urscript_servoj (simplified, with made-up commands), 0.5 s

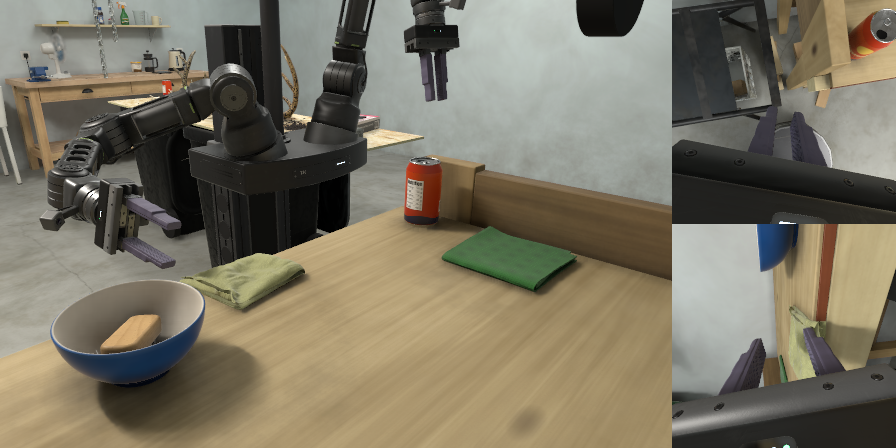R joints 124 91 97 97 -29 36 -3, 455 -604 51, 98 15 -15, -12 -20 -97, 50. L joints -70 14 -45 103 -10 60 6, 480 45 213, 24 -9 -97, -38 -93 0, 20. Torso joints 594. Camera 1108 -916 339, -65 67 -36, 72 70 0
right: servoj([2.1603, 1.5819, 1.6862, 1.6948, -0.5033, 0.6359, -0.0553])
right: rq_move(139)
left: servoj([-1.2208, 0.2435, -0.7939, 1.8030, -0.1788, 1.0553, 0.1022])
left: rq_move(210)
set_torso([0.594])

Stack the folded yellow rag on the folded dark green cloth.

right: servoj([2.0965, 1.8337, 1.7084, 1.4705, -0.3815, 0.8845, -0.2044])
